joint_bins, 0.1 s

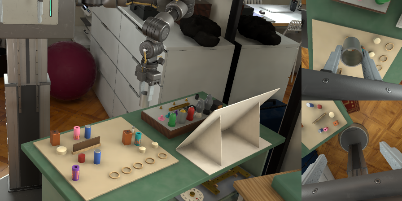R joints 130 11 -86 112 -84 41 -165, 383 -53 509, 0 0 -100, 0 -100 0, 110. L joints 99 68 -115 124 -74 -6 74, 382 428 192, 0 0 -100, 94 34 0, 40. Torso joints 893. Base. Camera 1734 -133 925, -82 36 -46, 34 93 12

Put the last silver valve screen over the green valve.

128 128 128 128 128 128 128 255 130 136 127 116 127 131 108 70 128 128 128 128
